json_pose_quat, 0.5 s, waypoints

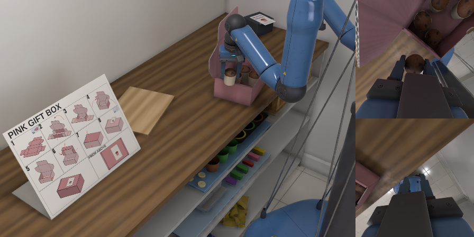R 495 -207 144, 16 0 -99, -4 -100 0, 30. L 383 251 152, 9 -4 -99, -43 -90 -1, 49. Base. Camera -952 1143 1105, 72 -36 -59, -44 -90 0
{"right": {"position": [0.495, -0.207, 0.144], "rotation": [0.000, -0.997, 0.018, -0.080], "gripper": 0.030}, "left": {"position": [0.383, 0.251, 0.152], "rotation": [0.008, 0.974, -0.222, 0.051], "gripper": 0.049}, "base": [0.000, 0.000, 0.000]}

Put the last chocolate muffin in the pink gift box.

{"right": {"position": [0.496, -0.206, 0.144]}, "left": {"position": [0.453, 0.117, 0.137], "rotation": [0.012, 0.971, -0.232, 0.051], "gripper": 0.048}}
